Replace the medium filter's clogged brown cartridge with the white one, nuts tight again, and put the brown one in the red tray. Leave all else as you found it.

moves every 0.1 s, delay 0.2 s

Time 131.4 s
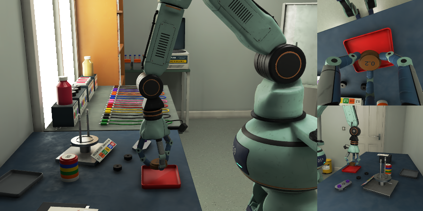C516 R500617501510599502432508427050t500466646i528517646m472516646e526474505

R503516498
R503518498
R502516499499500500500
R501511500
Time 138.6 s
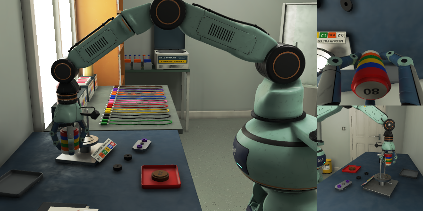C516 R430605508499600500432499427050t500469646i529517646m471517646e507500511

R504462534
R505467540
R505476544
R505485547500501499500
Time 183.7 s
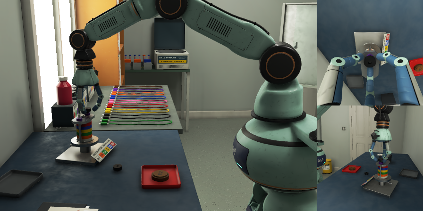C516 R433589557500600500573500432036t500474647i523513646m478513646e512495535

Rt500506500i496498500m504498500
Rt500501499i496498500m504498500
Rt500502499i499500500m500499500
Rt500507497i494496497m506496497
Rt500513495i488493494m512493494
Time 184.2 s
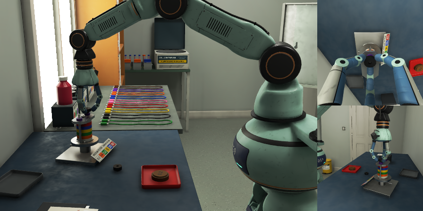C516 R433589557500600500573500432026t500480648i519511647m482511647e512495535

R500500500500504500500t500516493i484491491m516491491
R500500500500525500500
R500500500500547501500i485491492m515490492
R500499499500557501500
R500499499500559500500t500514494m514489492
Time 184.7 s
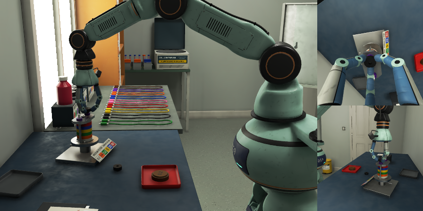C516 R433589557500600500553500416023t500481647i517510646m484511646e512495535

R500500499500558500500
R500500499500558500500
R500499500500558501500
R500500500500559501500
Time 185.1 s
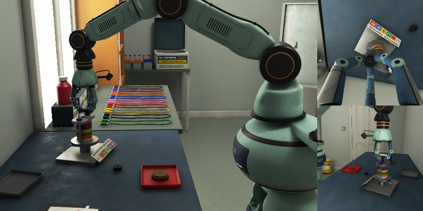C516 R433589557500600501468500405023t500481647i517510646m484510646e512495534

R500500500500560501500
R500500500499559500500
R500500499499558500500
R500500499500558501500
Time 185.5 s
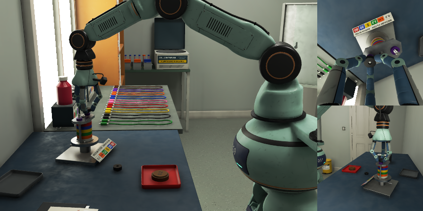C516 R433590557500600501406500465023t500481647i517510646m484510646e512495534

R500500500500559501500
R500499500500559501500
R499500500500558500500
R499500500500560500500
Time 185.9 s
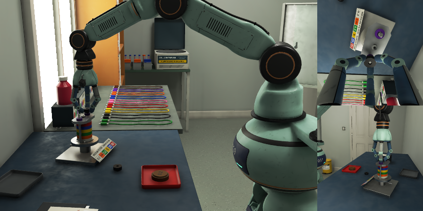C516 R433590557500600500409500541023t500481647i517510646m484510646e512495535

R500500500500558501500
R500500500500558501500i486490492m514488491
R500500500500558501500
R500500500500558500500
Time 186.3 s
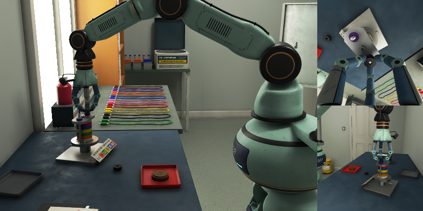C516 R433590557500600500485500599023t500481647i517510646m484510646e512496535

R500500500500560500500
R500500500500558500500
R500499500500548501500
R500500500501535500500
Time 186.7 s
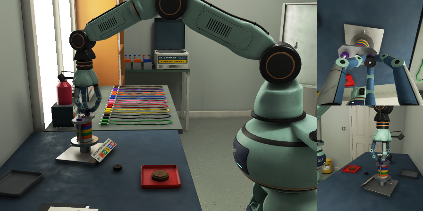C516 R433590557500600500567500574023t500481647i517510646m484510646e512496535

R500500500501520500500
R500499500500506500500
hold
hold
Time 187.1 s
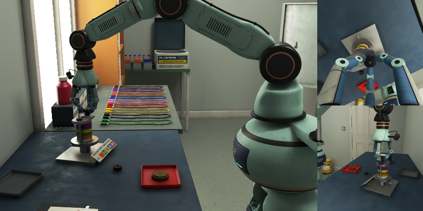C516 R433590557500600500592500539023t500481647i517510646m484510646e512495535

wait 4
R499499500500499500500t500507497i493495496m507494496
R499499500500498500500t500501500i499500500m501500500
R500499500500497500500t500498500i502501500m498501500
R500499500500495500500t500496500i504501500m497502500
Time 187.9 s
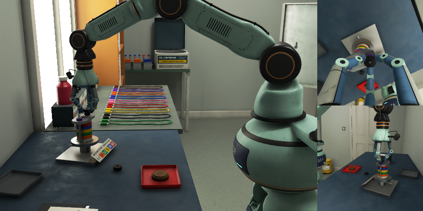C516 R433590557500600500592500540023t500481647i517510646m483510646e512495535

R500500500500487500500t500494499i505502499m495502499
R500500500500477500500i505502500m496502500
R500500500500462500500i502501500m497501500
R500500500500448499500t500499500
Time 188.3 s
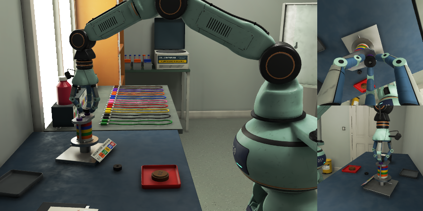C516 R433589557500600500587500550031t500477647i520512646m480512646e512495535

R500500500500442499500
R500500500500443500500
R500500500500443500500
R500500500500442500500
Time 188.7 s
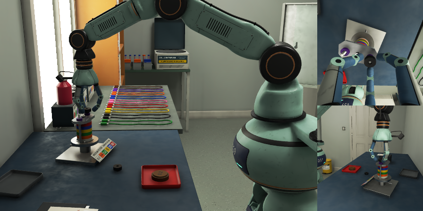C516 R433589557500600500533500595036t500474646i523513646m478513646e512496535

R500501500500442500500
R500500500500442499500
R500500500500441499500
R500500500500441500500
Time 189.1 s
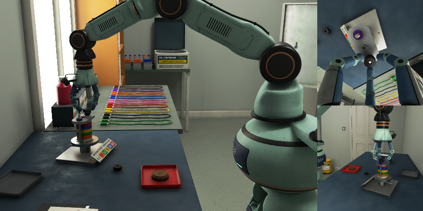C516 R433589557499600500449500586036t500474646i523513646m477513646e512495535

R500500500500441500500
R500500500500442499500
R500500500500442499500
R500500500500441500500
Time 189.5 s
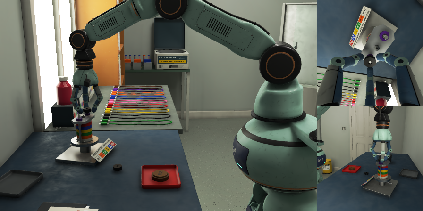C516 R433589557499600500401499513036t500474646i523513646m477513646e512495535

R500500500500442500500
R500500500500442500500
R500500500500442500500
R500500500500442500500
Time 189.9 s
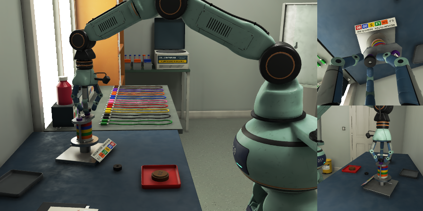C516 R433589557500600500427500432036t500474646i523513646m477513646e512495535

R500500500501442499500
R500500500501442499500
R500500499500441500500
R500500500500445500500
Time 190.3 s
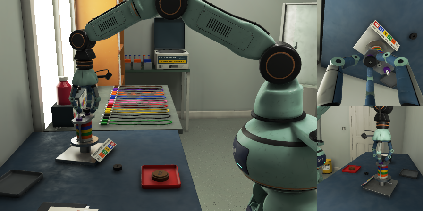C516 R433589557500600500506500400036t500474646i523513646m477513646e512496535

R500500500500466500500
R500500500500488500500
hold
hold
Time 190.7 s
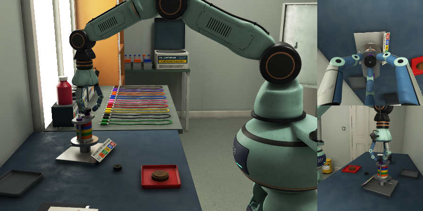C516 R433589557500600500569501428036t500474646i523513646m477513646e512495535

Rt500505500i497498500m504498500
hold
Rt500505500
Rt500505500i497498500m504498500
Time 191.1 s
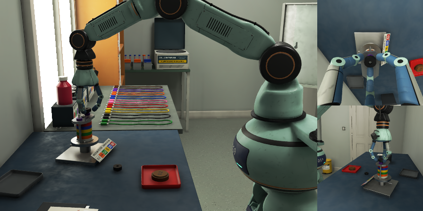C516 R433589557500600500573501431033t500476647i521512646m479513646e512495535

Rt500501500i497498500m504498500
Rt500499500i497498501
Rt500502499i500501500m501499500
Rt500508497i494497497m506496497
Rt500513495i488494494m512493494
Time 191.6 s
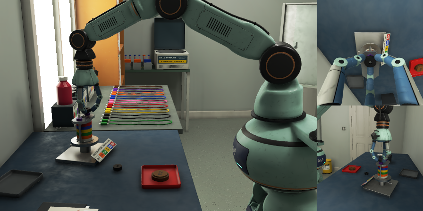C516 R433589557500600500573501431025t500480647i518510646m483510647e512495535

Rt500515494i484491492m516491491
R500500500500504500500
R500500500500525500500
R501500500500547500500t500509496i490494495m510493495
R501500500500557500500i489494495m511493495
R501500500500559500500t500511495i488493493m512492493
